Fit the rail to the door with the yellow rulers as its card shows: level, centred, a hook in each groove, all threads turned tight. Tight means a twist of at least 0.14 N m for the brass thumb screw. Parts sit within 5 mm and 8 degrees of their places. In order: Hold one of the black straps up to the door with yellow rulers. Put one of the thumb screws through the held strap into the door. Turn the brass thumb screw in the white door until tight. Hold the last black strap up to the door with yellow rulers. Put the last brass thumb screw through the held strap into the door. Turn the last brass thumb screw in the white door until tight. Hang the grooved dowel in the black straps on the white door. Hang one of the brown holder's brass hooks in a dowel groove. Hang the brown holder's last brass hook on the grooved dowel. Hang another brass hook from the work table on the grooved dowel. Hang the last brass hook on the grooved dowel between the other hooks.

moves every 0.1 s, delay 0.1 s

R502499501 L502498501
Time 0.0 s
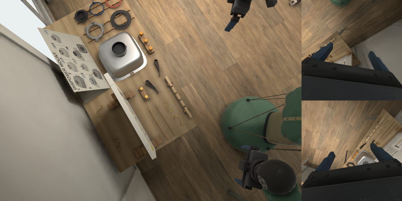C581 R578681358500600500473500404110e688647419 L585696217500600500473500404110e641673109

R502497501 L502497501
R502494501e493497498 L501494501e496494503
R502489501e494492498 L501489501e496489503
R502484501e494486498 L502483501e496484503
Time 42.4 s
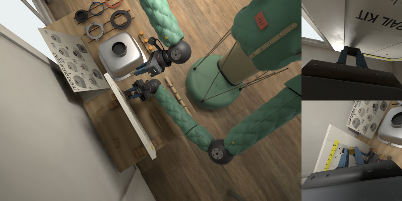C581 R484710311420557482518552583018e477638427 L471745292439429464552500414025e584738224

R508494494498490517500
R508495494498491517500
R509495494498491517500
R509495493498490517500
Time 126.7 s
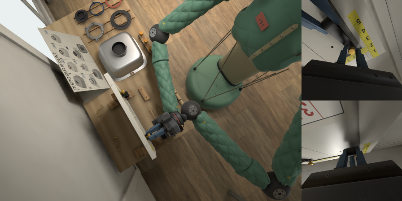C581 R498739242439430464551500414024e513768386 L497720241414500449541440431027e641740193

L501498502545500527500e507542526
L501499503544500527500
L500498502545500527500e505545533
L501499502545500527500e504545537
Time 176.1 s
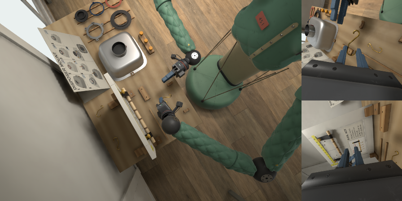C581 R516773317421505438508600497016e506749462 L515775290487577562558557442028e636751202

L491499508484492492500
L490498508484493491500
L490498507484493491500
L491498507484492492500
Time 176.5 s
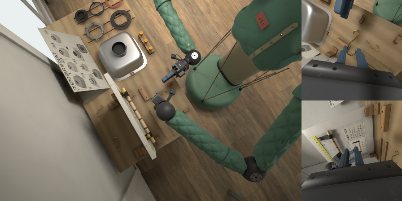C581 R516773317421505438508600497016e506749462 L510775294492592538572531439028e616745205

L492497508484492492500
L492497508484492492500
L492497507484492492500
L492496507485493492500e461483517
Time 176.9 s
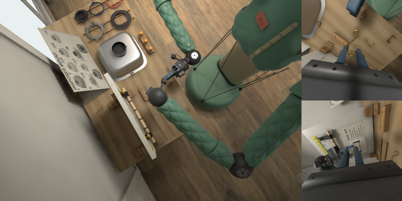C581 R516773317421505438508600497016e506749462 L506775297501599515582508443028e601740212

L493496506486493492500e461476514
L495497505490495495500e470476509
L498498503493497497500e480482505
hold
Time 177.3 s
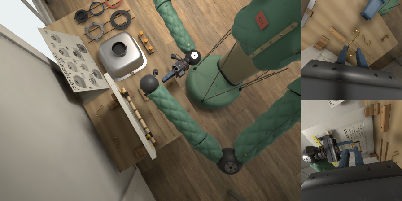C581 R516773317421505438508600497016e506749461 L503774299510599498587490451028e589731215

L501498500
hold
hold
hold
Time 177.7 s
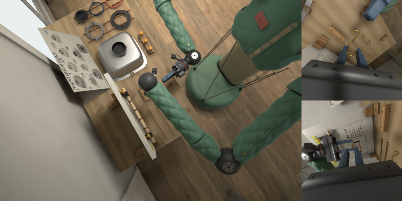C581 R516773317421505438508600497016e506749462 L503774300511599496587489452028e588730215

hold
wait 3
R499499497500501500500
R495500494
R489500489499501500500
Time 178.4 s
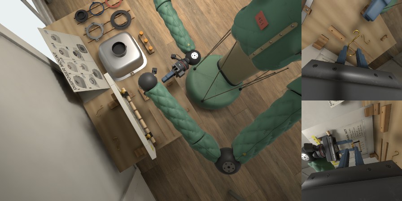C581 R516773316421505439508600497016e506749461 L503774300511599496587489451028e588730215

R485500486499501499500
R486500487499501499500e493498489
R490500490
R494499494 L502498500
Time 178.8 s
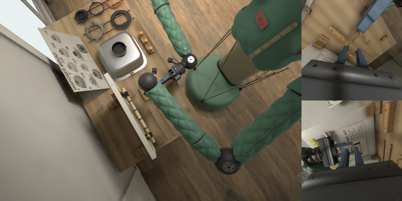C581 R509774311420505440509599495016e504749457 L502774300511599496587489451028e588730215

R497499496
R499499498
hold
hold
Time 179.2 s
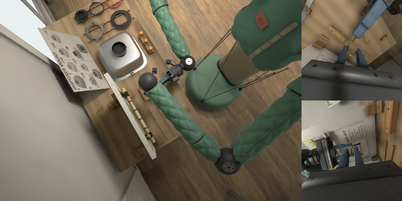C581 R508774309420505440509599495016e504749456 L503774300511599496587489451028e588730215

R501498500500500500483
hold
hold
hold
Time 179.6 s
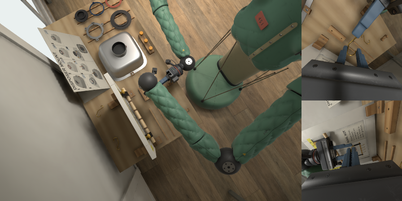C581 R507774310420505440509599495003e504749456 L503774300511599496587489451028e588730215

hold
hold
L501499500500500500514
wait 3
L501497499e497496500
L500494498e495489498
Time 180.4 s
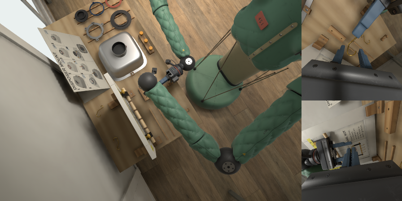C581 R507774310420505440509599495003e504749456 L503774300511599496587488451042e587729215

L499490497e493481495
L497485495e492478495
L495480493e493482497
L495479492
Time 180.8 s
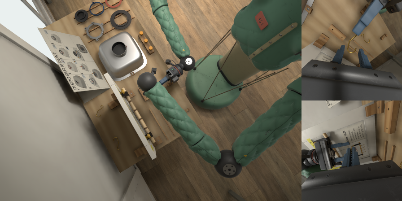C581 R507774310420505440509599495003e504749456 L501770298511599496587489452042e585721212

R501499499500500499500 L497483494
R499498499500500496500 L498487495e495487498
R496498499500499492500 L499492497e494486498
R493497499500498487500
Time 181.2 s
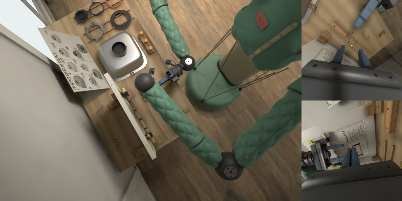C581 R507774309420507440512599495003e504749456 L499764296511599496587489451042e585718211

R492497499499498483500 L501498500
R491496499499498481500e492482506
R491497498500498481500e490480506
R490495498500498481500e490479506
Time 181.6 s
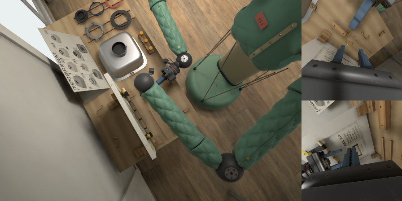C581 R503773309425524438534594495003e501743460 L499763296511599496587489451042e584715211

R491496498499498480500e491480507
R491495498499498480500
R492496498500498480500
R492495499500498481500
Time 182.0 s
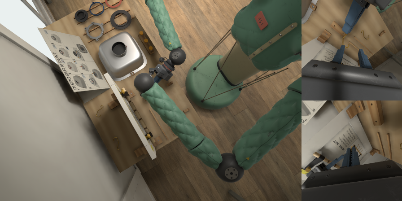C581 R499772308437544436560580495003e498735463 L499763296511599496587489451042e584716211

R492496498499498481500 L504499497501499500500e501497498
R492495498499498480500 L509500493502498501500e507495492
R492495498499498480500 L517501484505496502500e522500482
R493494498500498481500 L527504476509493503500e540514475
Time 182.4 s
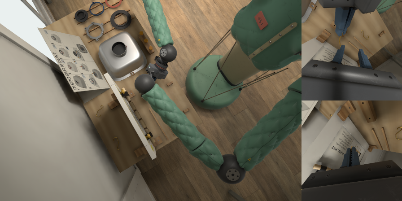C581 R494771308454559434580559497003e495726466 L500764294511599497587489453042e586714209

R494494497500499482500 L534505468511491503500e555527473
R496493495500500482500 L537506465512490504500e562524472
R497492493501502483500 L538506464512489504500
R498491491501503484500 L537505464512489504500
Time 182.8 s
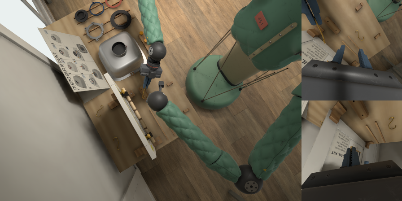C581 R491768306474570433595532497003e491717467 L515766280504599515594502465042e616722193

R500491489502506486500 L537505465512490504500
R503490487503508487500 L537506464512490504500
R506490484504510489500e488500471 L537506464512490504500
R507488481505511490500 L538505462513489504500
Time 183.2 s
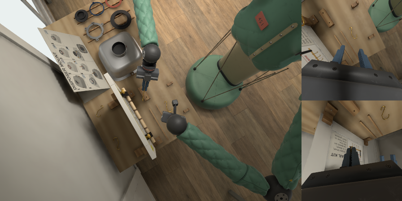C581 R491765301483576437599512488003e487716459 L530769265494594532597512481042e647724184

R510487479506513491500 L536504465512490504500
R512486476506515492500 L535505465512490503500e563489492
R513486475507517493500 L529504472510492503500
R513486475508517493500 L519502481506495502500
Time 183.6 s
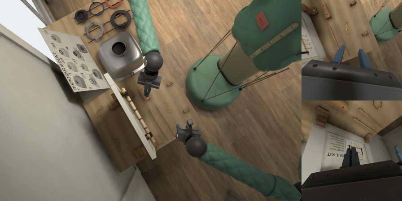C581 R495760291482583448595501469003e483718442 L545772250483587547598520498042e675719180

R512486476508517493500 L510500491503497501500
R513486476508517494500 L504499497
R513486477508516494500e494499445
R515485476507516494500e496497445 L500498502500500500500
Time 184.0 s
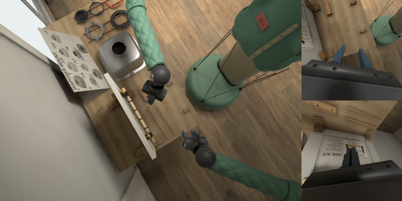C581 R501755280479591463584497446003e479719419 L549772246480585550598521503042e680718180

R515485476508517494500
R515485476508517494500
R516484476508517493500
R515484476507517493500
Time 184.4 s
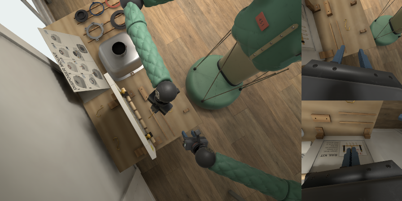C581 R506750271480595477571497429003e479718402 L549772246480584550598521503042e680718180

R509487477506515494500
R501492479505511496500
R493495483503507498500
R488499488501503499500e502495485
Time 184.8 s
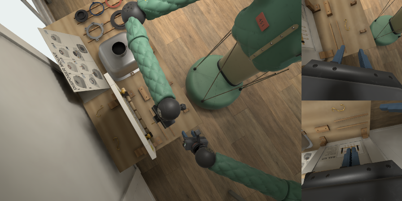C581 R509745259486599491553500415003e482717382 L549772246480584550598521503042e680718180

R489500494
R494499499
L501499502
hold
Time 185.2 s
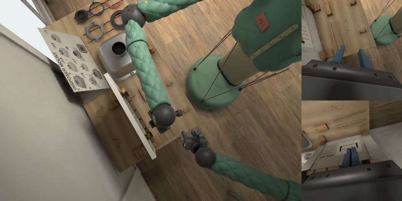C581 R505745257486599492551500414003e482715381 L549772246480584550598521503042e680718180

hold
hold
hold
R500499502 L499498502
hold
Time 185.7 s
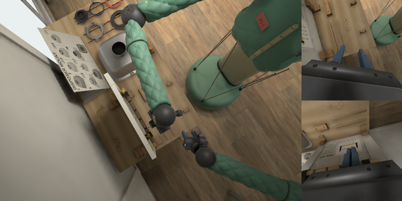C581 R505745257486599492551500414003e482715381 L549772246480584550598521503042e680718180

R500498502
R500498502
hold
hold
hold
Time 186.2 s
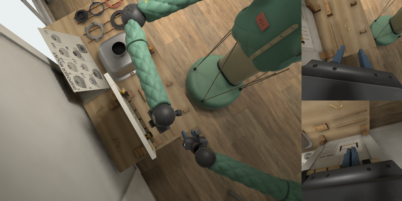C581 R505745257486599492551500414003e482715381 L549772246480584550598521503042e680718180

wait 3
R497492500
R494486498
R492483497
R493485497
R494487497
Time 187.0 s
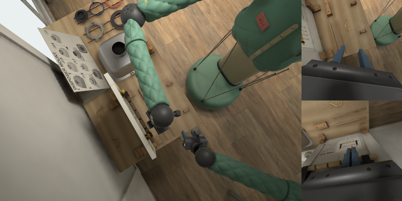C581 R503741256486599492551500414003e481713380 L549772246480584550598521503042e680718180

R494488498
R495489499
R496490499
R498491500499500502500
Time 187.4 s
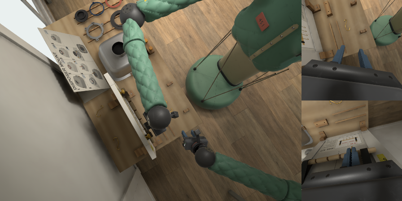C581 R500736254486599492551500414003e481710379 L549772246480584550598521503042e680718180

R499492501498500503500
R502493502497500505500
R505494504495500508500
R506496505493500511500
